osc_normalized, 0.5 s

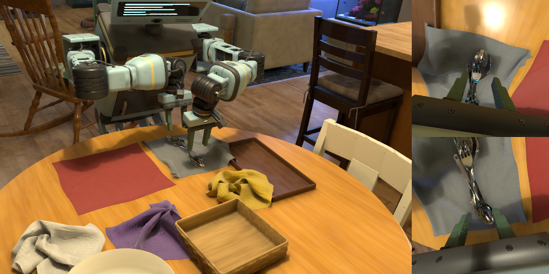R 377 -15 74, 18 0 -98, 0 -100 0, 46. L 527 -16 77, -17 0 -99, -1 -100 0, 46. Base. Camera 1532 -611 717, -75 47 -47, 51 86 5

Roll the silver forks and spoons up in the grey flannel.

[-0.065, -0.158, 0.001, 0.006, 0.111, 0.000, 0.44, 0.048, -0.128, 0.000, -0.004, -0.112, 0.001, 0.41, 0.000, 0.000, 0.000]
